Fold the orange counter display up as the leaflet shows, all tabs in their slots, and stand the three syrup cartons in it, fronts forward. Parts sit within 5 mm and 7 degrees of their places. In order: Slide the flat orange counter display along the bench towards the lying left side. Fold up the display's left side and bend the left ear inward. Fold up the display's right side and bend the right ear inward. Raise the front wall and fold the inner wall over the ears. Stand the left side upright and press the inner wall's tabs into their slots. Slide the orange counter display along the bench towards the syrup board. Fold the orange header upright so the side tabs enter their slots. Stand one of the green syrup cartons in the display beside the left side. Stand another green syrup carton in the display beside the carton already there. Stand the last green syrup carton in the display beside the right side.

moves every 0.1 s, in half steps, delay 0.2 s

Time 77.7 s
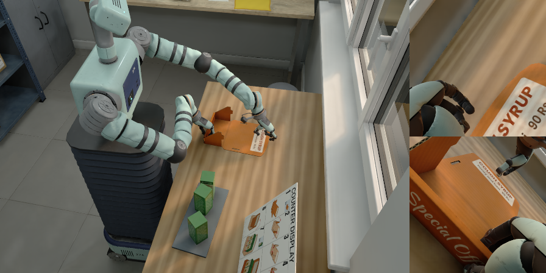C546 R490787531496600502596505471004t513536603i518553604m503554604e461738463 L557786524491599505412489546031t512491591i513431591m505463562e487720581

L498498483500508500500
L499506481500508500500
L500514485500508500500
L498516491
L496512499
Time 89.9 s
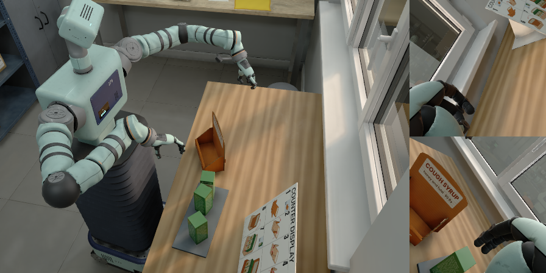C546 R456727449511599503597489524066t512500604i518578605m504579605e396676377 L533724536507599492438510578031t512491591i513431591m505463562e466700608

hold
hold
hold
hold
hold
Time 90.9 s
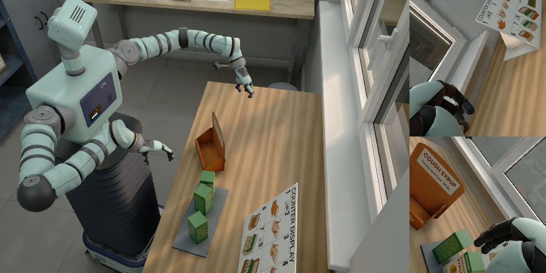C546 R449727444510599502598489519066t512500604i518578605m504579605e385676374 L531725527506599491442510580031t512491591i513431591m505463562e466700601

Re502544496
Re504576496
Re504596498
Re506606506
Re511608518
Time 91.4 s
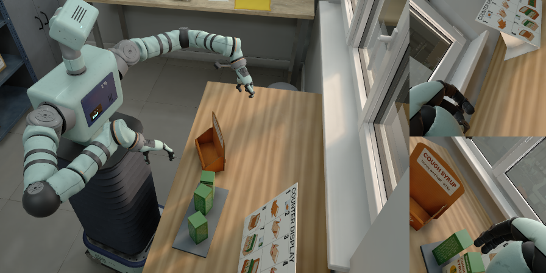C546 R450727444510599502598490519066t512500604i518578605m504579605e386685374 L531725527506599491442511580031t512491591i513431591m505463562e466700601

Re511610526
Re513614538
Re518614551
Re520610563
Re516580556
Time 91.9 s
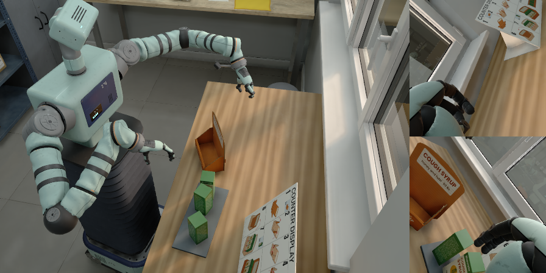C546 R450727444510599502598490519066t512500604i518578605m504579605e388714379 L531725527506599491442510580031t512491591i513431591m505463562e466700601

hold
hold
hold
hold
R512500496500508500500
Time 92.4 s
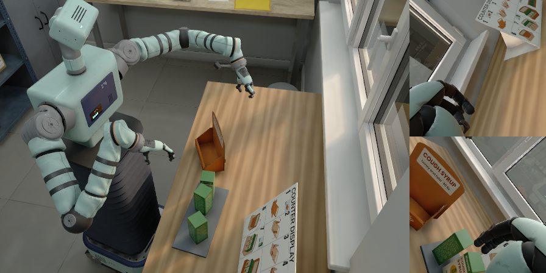C546 R450727444510599502598490519066t512500604i518578605m504579605e391731389 L531725527506599491442510580031t512491591i513431591m505463562e466700601

R532504489500520502500
R559514482500538506500e539494519
R585526475500552506500e551496530
R597540471500558506500e553502540
R597552469500560506500
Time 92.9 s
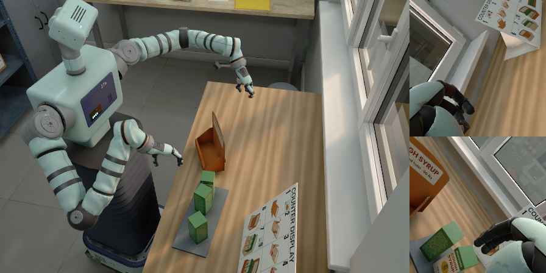C546 R460730441507600501600493498066t512500604i518578605m504579605e395729391 L531725527506599491441510580031t512491591i513431591m505463562e466700601

R591562471500556506500
R579564474500550504500
R555550480500538502500
R534532489500524500500
R514514496
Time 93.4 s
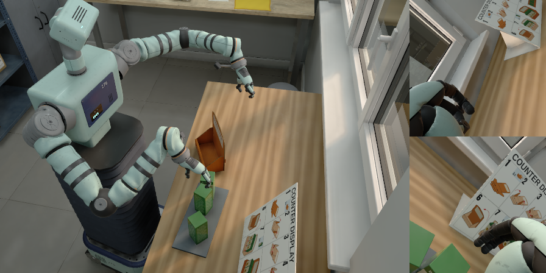C546 R485746434499600499586500450066t512500604i518578605m504579605e408730402 L531725527506599491442510580031t512491591i513431591m505463562e466700601

hold
R496498498
hold
R498500498
R498512500
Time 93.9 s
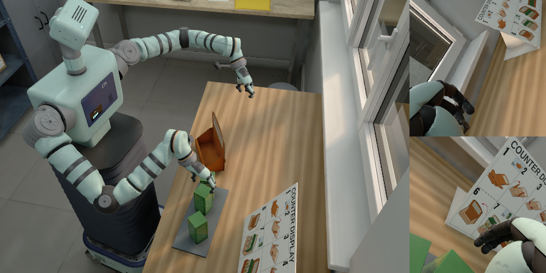C546 R488749433499600499583500444066t512500604i518578605m504579605e411731406 L531725527506599491442510580031t512491591i513431591m505463562e466700601

R498526500
R498536500
R496542498
R496540498
R496530498
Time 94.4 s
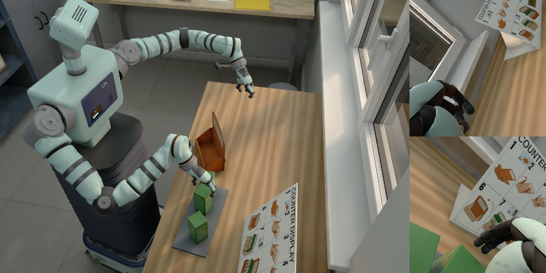C546 R488755433499600499583500444066t512500604i518578605m504579605e409733406 L531725527506599491442510580031t512491591i513431591m505463562e466700601

R496516500
R498504500
hold
hold
hold
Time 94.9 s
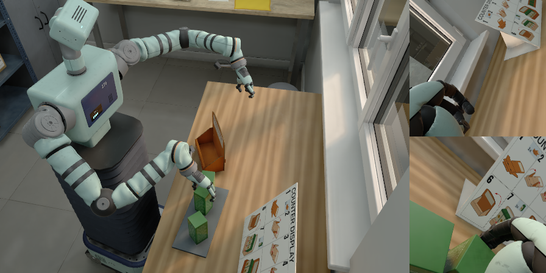C546 R488763433500600499583500444066t512500604i518578605m504579605e407735406 L531725527506599491442510580031t512491591i513431591m505463562e466700601

hold
R496496498
R496494498
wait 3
Rt501507500i500495500m500494500
Rt501512500i500489500m500489500
Rt500513500i500489500m500488500
Rt500512500i500489500m500488500
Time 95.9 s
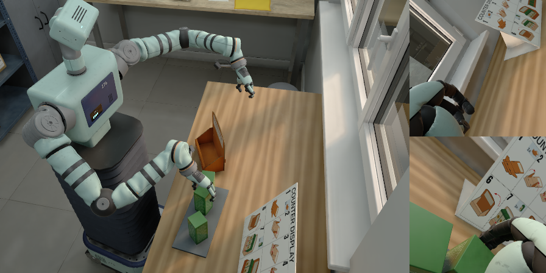C546 R488762433500600499583500444064t512501604i518577605m504578605e407735406 L531725527506599491442510580031t512491591i513431591m505463562e466700601

Rt500501500i500501500m500501500
Rt500505500i499499500m500501500
Rt500510499i499497499m500500499
Ri500495499m500498499
R496488498t500511499i500492499m500495499
R496472498t501511499
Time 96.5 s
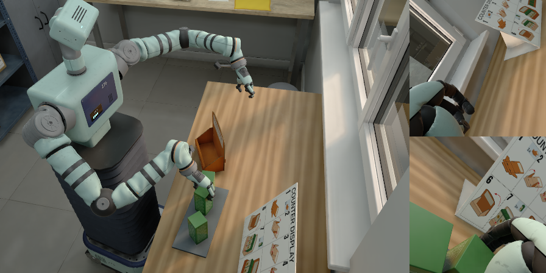C546 R488762433500600499583500444046t513511604i517569605m504570605e407735406 L531725527506599491442510580031t512491591i513431591m505463562e466700601

R488450504500498498500
R470432513500494498500e502488492
R445438528498484498500
R416464551498474496500
R410482573498466492500
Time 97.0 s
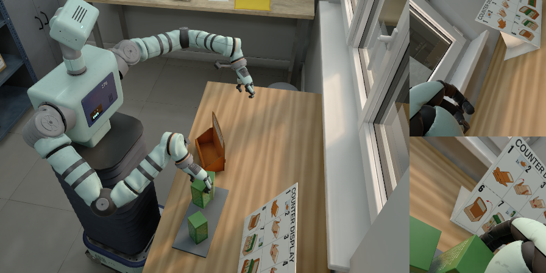C546 R484751435501600499585499447045t513511604i518568605m504569605e408734405 L532725527506599491442510580031t512491591i513431591m505463562e466700601

R427488594496460492500
R453490609496456492500
R480490621498456492500
R498490624500458492500e543492543
R504490624502458492500e547484545
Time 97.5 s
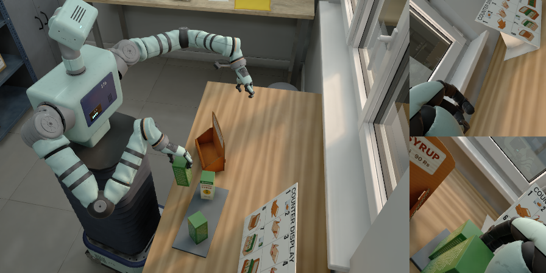C546 R467747458509600497597490479045t513511604i518568605m504569605e403739407 L531725527506599491442510580031t512491591i513431591m505463562e466700601

R504488622502458492500e545484547
R498488620502458490500e542484551
R498492614502466492500e538486555
R507500604502482496500e534486565
R515504584502492498500
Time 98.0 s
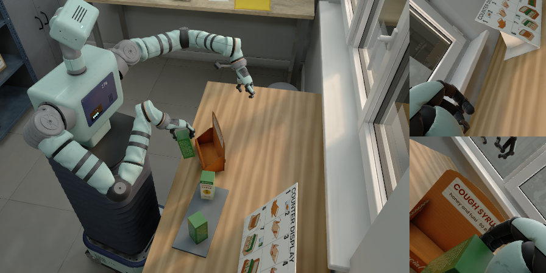C546 R468745492517598502597483517045t513511604i518568605m504569605e415736420 L531725527506599491442510580031t512491591i513431591m505463562e467700601

R514504560
R507502536
hold
hold
hold
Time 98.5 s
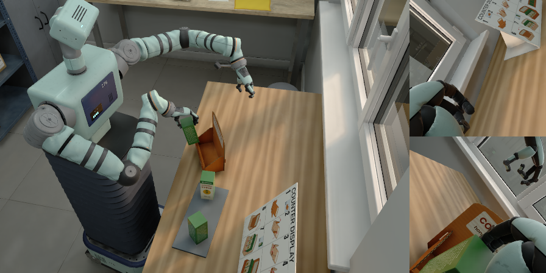C546 R471747509518598503596482522045t513511604i518568605m504569605e421733434 L531725527506599491442510580031t512491591i513431591m505463562e467700601

hold
R512498506
R528500509
R542504511
R548508511
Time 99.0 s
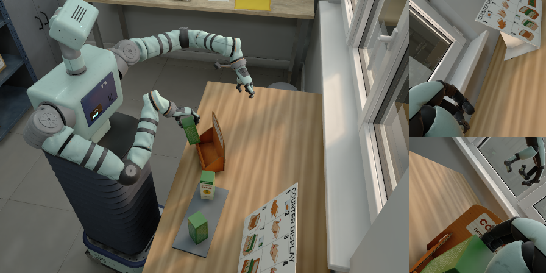C546 R473747510518598504596481522045t513511604i518568605m504569605e422733435 L531725527506599491442510580031t512491591i513431591m505463562e466700601

R546516511
R538526509500502498500t499512499
R520538505
R504546502
R498542500
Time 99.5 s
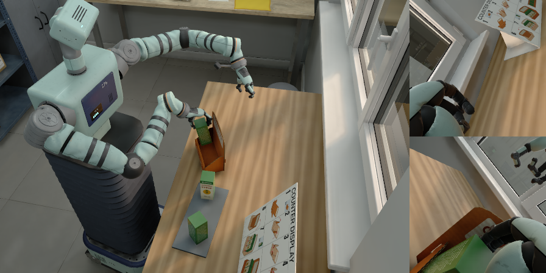C546 R485752513518598503596482521045t513511605i518568605m504569605e425729439 L531725527506599491442510580031t512491591i513431591m505463562e467700601

R498532498e498504498
R498518498
R496508498
R496502498t502511499
hold
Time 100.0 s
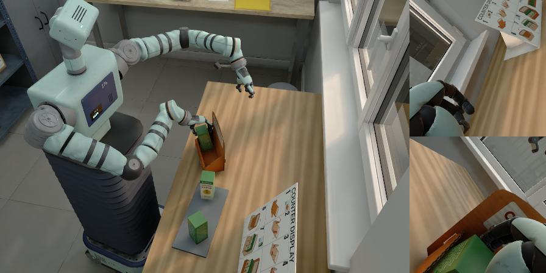C546 R486762513519598503596481521045t512511605i518568605m504569605e423732439 L531725527506599491442510580031t512491591i513431591m505463562e467700601

hold
Rt500506500i500496500m500498500
Rt499500500i500499500m500500501
Rt499499500i500501500m500501500
Rt499499500i500502500m500502500
Rt500498500i500502500m500502500
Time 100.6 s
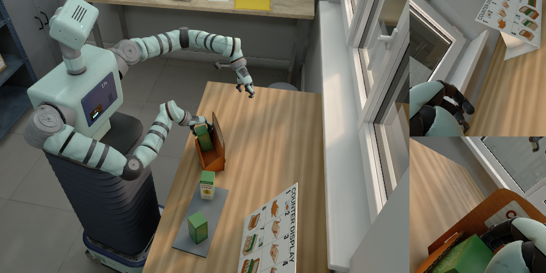C546 R486763513519598503596481521047t512510605i518569605m504570606e423732439 L531725527506599491442510580031t512491591i513431591m505463562e467700601

Rt500497500i500503500m500503500
Rt500492500i500508500m500508500
Rt500492500m500508500
hold
Rt501497500
R496492500m500500499
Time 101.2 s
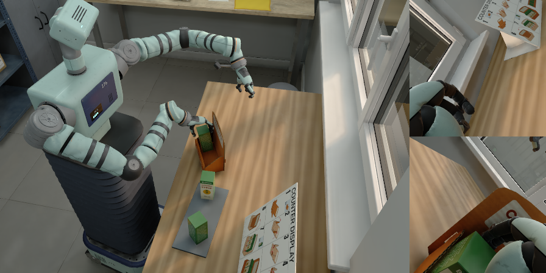C546 R486763513519598503596481521062t512503605i518577605m504577606e423732439 L531725527506599491442510580031t512491591i513431591m505463562e467700601

R496484500m500499500
R494472498
R490462496
R476452493
R458440489
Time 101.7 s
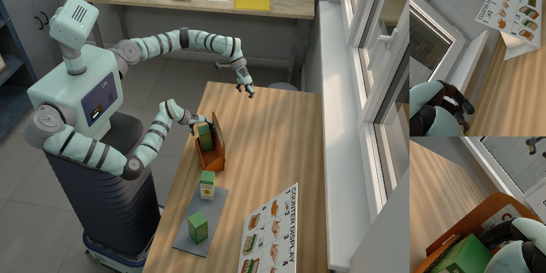C546 R486760513519598503596481521066t513500605i518579605m504579605e424731439 L531725527506599491442510580031t512491591i513431591m505463562e467700601

R455430471498490502500e503490466
R470426441498474504500e506470430
R493436412496456508500e501448394
R515454391496444510500e490442382
R528472383496438510500e479452397
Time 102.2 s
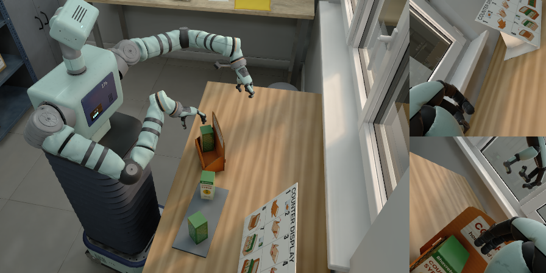C546 R478744506517598504594482530066t513500605i518579605m504578606e424729430 L531725528506599491442511580031t512491591i513431591m505463562e467700601

R532488381494436508500e474466421
R532500383494436508500e478476447
R532516385494436508500e487484472
R531528389492438504500e500490492
R527538395492442502500
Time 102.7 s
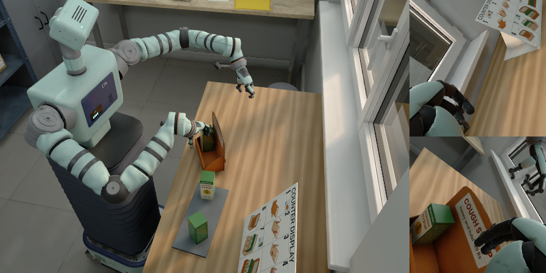C546 R484739475505600506563492577066t513500605i518579605m504578606e419718405 L531725527506599491442510580031t512491591i513431591m505463562e466700601

R521540413492452502500
R512528442494466502500
R505514470496480500500
R500504488
hold
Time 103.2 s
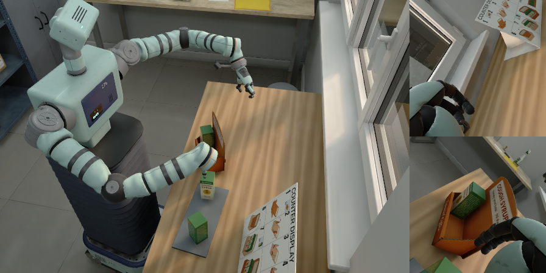C546 R492749451500600501521499598066t513500605i518579605m504578606e421715406 L532725527506599491442510580031t512491591i513431591m505463562e466700601

hold
hold
R498512498
R498528500
R496538500
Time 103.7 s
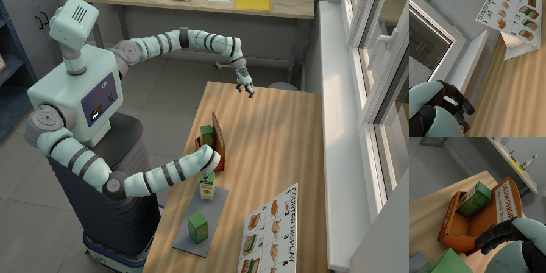C546 R492749449500600500517500598066t513500605i518579605m504578606e421715407 L531725527506599491442510580031t512491591i513431591m505463562e466700601

R496542500
R496538498
R496532498
R496516500
hold
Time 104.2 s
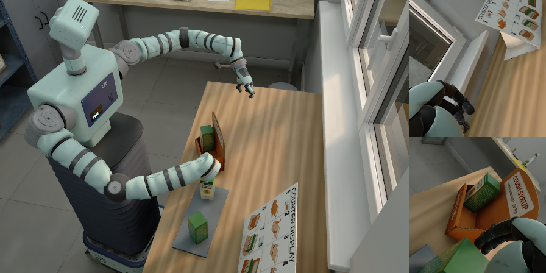C546 R492760449500600500517500598066t513500605i518579605m504578606e420720409 L531725527506599491442510580031t512491591i513431591m505463562e466700601

hold
hold
Rt500504500i500494500m500495500
R498498498t500509500i500488500m500489500
Rt500510500i500487500m500488500
Rt500510500i500488500m500488500
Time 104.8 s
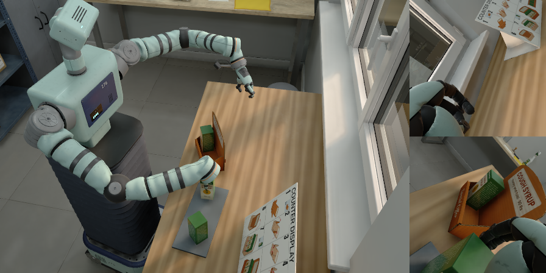C546 R492762449500600500517500598061t513501605i518575605m504576606e420721409 L531725527506599491442510580031t512491591i513431591m505463562e466700601

Rt500509500i500501500m500494500
Rt500501500i500499500m500500499
Rt500505500i500497500m500500499
Rt500509499i499492499m500497498
R496486500m500496499
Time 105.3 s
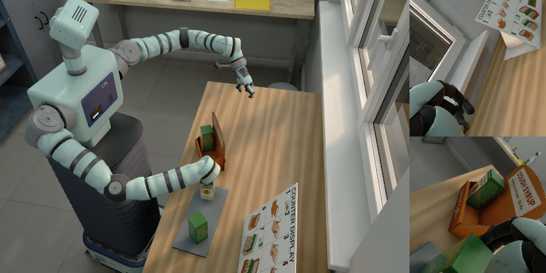C546 R492762449500600500517500598047t513508605i518568605m504568606e420721410 L531725527506599491442510580031t512491591i513431591m505463562e466700601

R496468500t500510499i500492499m500495499
R492448504500506500500t500511499i500492499
R485432516502518500500
R469438529506536498500
R451462542508552496500
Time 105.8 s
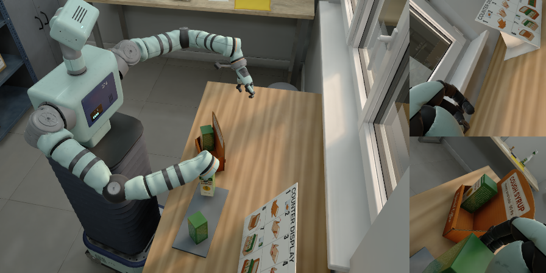C546 R491755450500600500521500598045t513508605i518566605m503566605e420719408 L532725527506599491442510580031t512491591i513431591m505463562e466700601

R439482548510562496500
R436488552510564494500e451532472
R440488556510564494500e466532489
R448488562510564494500e484532508
R462488569508564492500e509534534
